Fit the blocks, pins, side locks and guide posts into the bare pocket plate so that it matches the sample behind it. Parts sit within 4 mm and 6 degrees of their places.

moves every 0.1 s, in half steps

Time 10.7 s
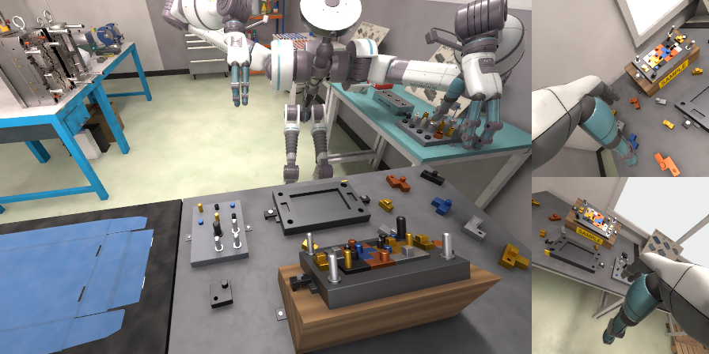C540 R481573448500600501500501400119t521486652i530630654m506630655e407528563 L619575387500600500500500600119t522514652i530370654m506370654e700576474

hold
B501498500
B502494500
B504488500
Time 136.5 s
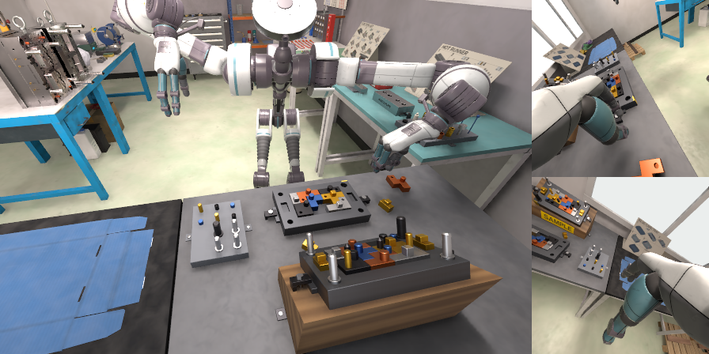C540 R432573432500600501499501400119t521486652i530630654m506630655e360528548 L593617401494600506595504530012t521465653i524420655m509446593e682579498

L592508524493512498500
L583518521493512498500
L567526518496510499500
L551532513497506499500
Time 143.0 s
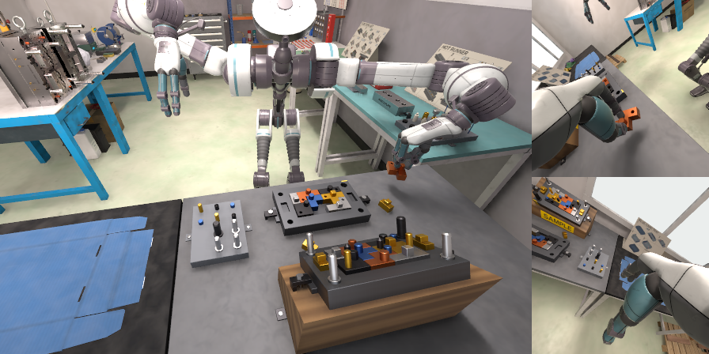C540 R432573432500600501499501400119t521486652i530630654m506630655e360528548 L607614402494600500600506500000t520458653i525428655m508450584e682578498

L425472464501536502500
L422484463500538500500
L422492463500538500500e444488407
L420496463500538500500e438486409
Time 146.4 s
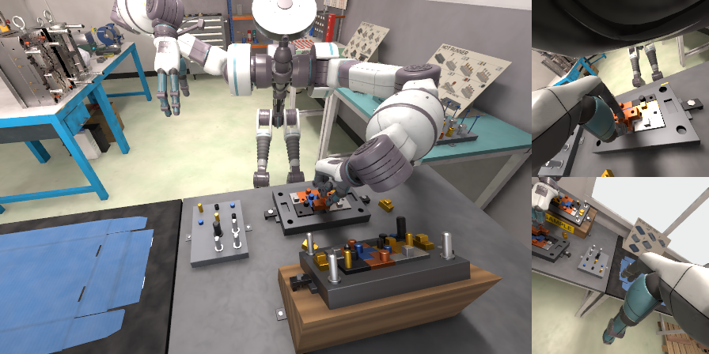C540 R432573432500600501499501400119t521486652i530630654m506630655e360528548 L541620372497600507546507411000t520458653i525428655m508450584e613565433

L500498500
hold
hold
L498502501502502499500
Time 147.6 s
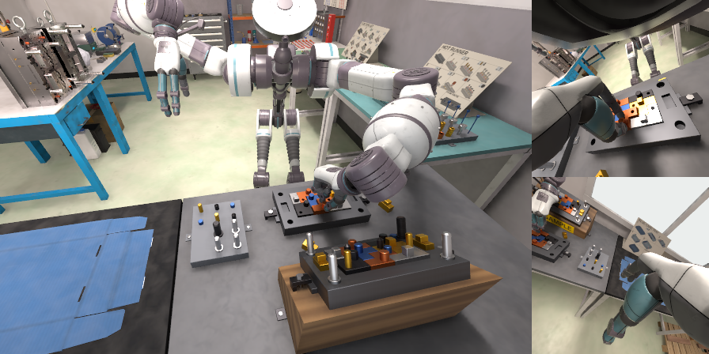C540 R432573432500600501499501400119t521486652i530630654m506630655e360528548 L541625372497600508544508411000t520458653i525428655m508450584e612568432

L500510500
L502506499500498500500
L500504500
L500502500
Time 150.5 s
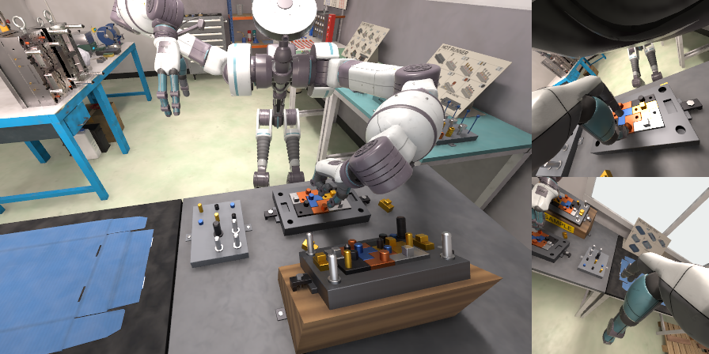C540 R432573432500600501499501400119t521486652i530630654m506630655e360528548 L542620372497600508545508411011t521464653i523419655m509446593e612565432

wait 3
Lt500501500i500499500
Lt500509502i499489502
Lt500525503i498472502
Lt500538501i498461499
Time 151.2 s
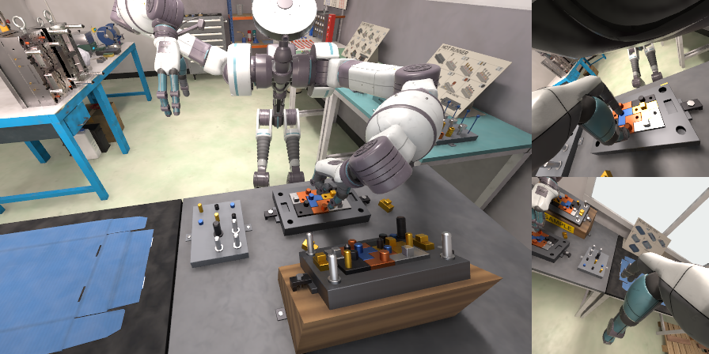C540 R432573432500600501499501400119t521486652i530630654m506630655e360528548 L542620372497600508545508411027t521474655i522407657m509446593e612565432

Lt501538497i500464496
Lt500527496i500478496
hold
hold
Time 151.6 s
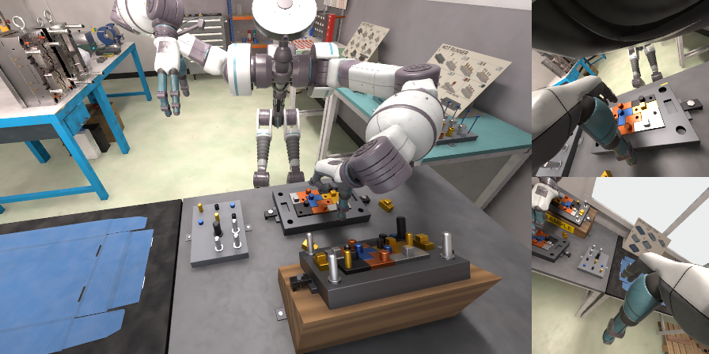C540 R432573432500600501499501400119t521486652i530630654m506630655e360528548 L542620372497600508545508411084t521513652i522372653m508446593e612565432

hold
R494502506500494500500 L496500499t501498501i500503501
R488506515500486500500 L492498501500498500500t501494501i500506501
R480512523500478500500 L485496501500496500500t500491501i500509501
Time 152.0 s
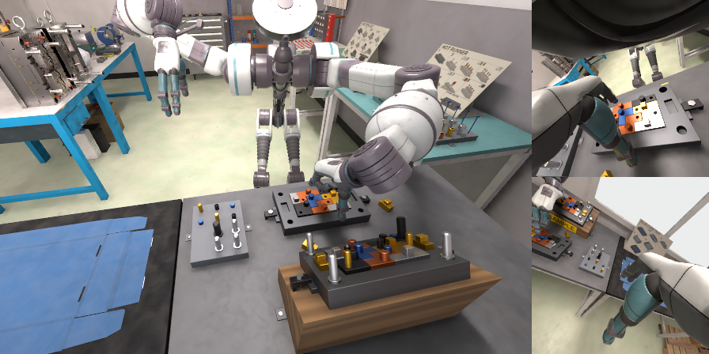C540 R432573433500600501502501400119t521486652i530630654m506630655e357533549 L541620372497600508546508411083t521513652i522374654m508446593e612565432

R475514527500474500500 L480494503500494500500t500489501i500510500
R472516530500472500500 L475494502500494500500t500489501i500510500
R473518532500470500500 L473494503498494501500i500510500
R478516528500472500500e466660456 L475496502498492501500i500510500e495490497
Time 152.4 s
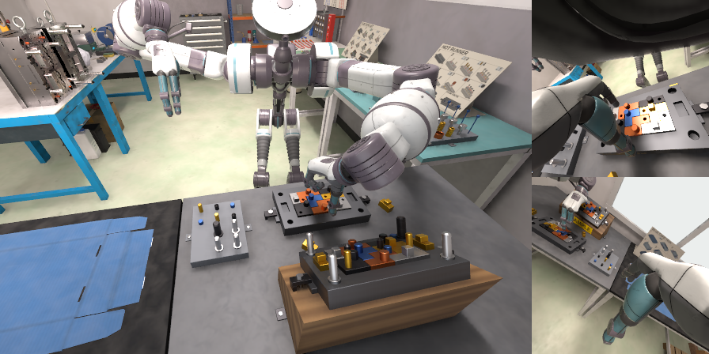C540 R426577440500600500524500403119t521486652i530630654m506630655e348559548 L536619372497600507550508413060t522498655i522389655m508446593e611565432

R484512520502480499500 L477496501500494500500t500499498i500510494
R488510515503484501500e495644417 L481496500500494500500t499495499i501510488
R490510514503484503500 L483498499t499492500i502510484
R487512517503486503500 L485498501500496500500t500491498i503509486
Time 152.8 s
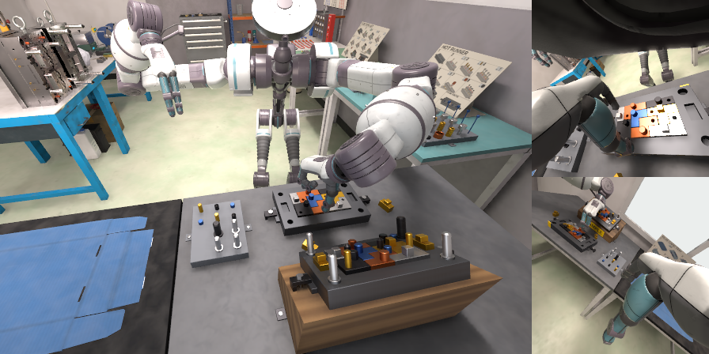C540 R424579443501600500537499407119t521486652i530630654m506630655e346591531 L532618372497600506553507416048t521493653i523404643m508446593e609563432

R482510523501484502500 L476496504500492500500t501490492i502509492
R477514527501478502500 L462494506498488501500t502489485i501509497
R479514524503476501500 L451496504498486501500t502489482i501505500e489490497
R483510518503482501500e507534496 L449498504499486498500t502490487i501505500
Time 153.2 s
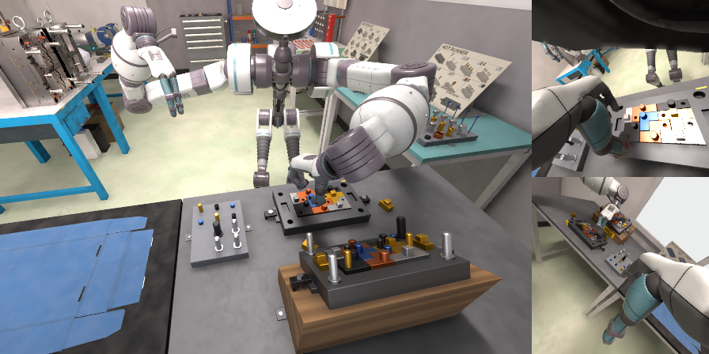C540 R420582448500600499550499414119t521486652i530630654m506630655e349609524 L524618373497600505559506420028t523479639i525415635m508446593e607563431

R490504514503488501500e499508511 L451498504499486498500t501491494i501505500
R494500508e495492516 L449500506498486501500t500491498e487508494
R497500503500498500500e496490514 L451504504498486501500t500493500e491524492
R500502500 L451510504498486501500t500497500e491526492
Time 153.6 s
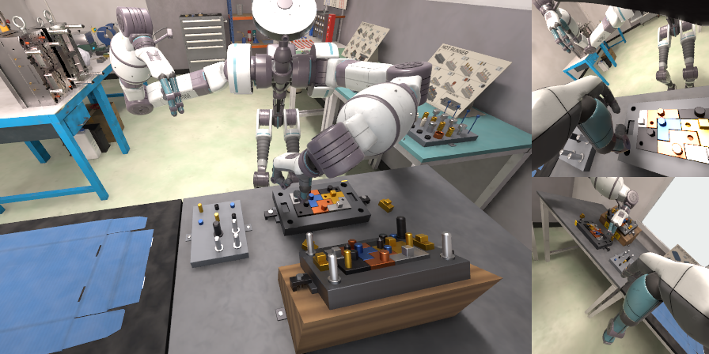C540 R418582450500600500555500417119t521486652i530630654m506630655e349609527 L514618374497600504567505426015t524468633i526420635m508446593e604564430

L450508502498486501500t500498500e487512494
L449510504498486501500t500498500e486500496
L449512506500486500500t500501500i500501500
L451516506500486500500t500497499i500504499m500500499
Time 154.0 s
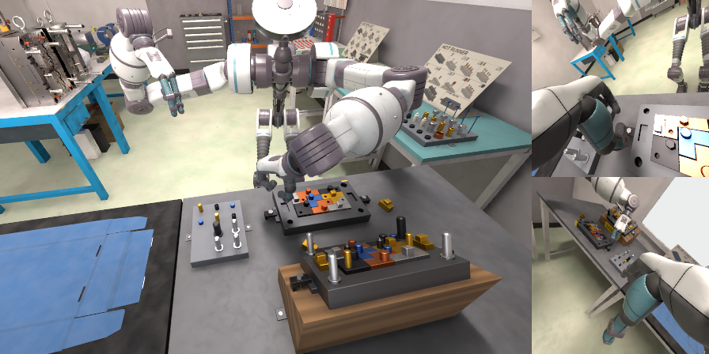C540 R418582450500600500555500417119t521486652i530630654m506630655e349609527 L503620375497600504575504433012t524466633i526420635m508446593e600565429

L453520503498486501500t500499500i499500500m500499500
L453518503498486501500t500498499i500502499e484500495
L451518504498486501500t500499500i500498500m500500501e482498496
L451518506498486501500e481504494
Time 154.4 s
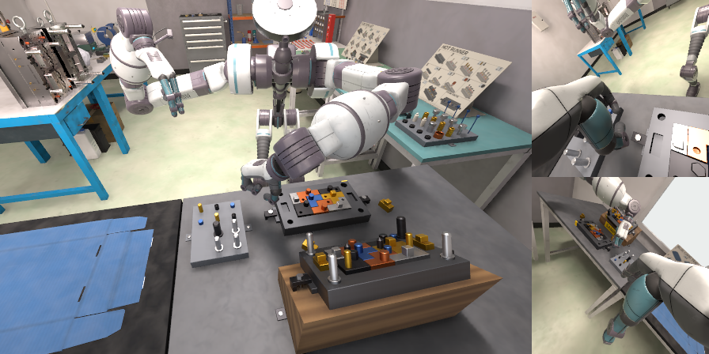C540 R418582450500600500555500417119t521486652i530630654m506630655e349609527 L494624376498600503580504440010t524464633i526422635m509445593e596566428

L451518506498486501500e481506494
L453520503498488501500e482502497
L454520503500488500500e480500498
L457518504500488500500
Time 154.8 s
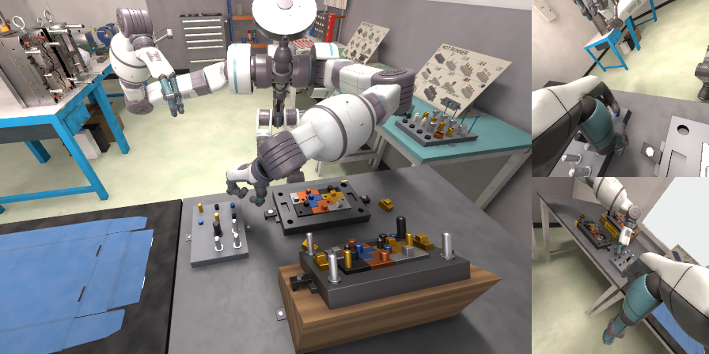C540 R418582450500600500555500417119t521486652i530630654m506630655e349609527 L483628376498600502586503449010t524464633i526420635m509446593e592566427

L460516505498488501500
R500500500 L463514504498490501500
L471510501500492500500
L477510501500494500500
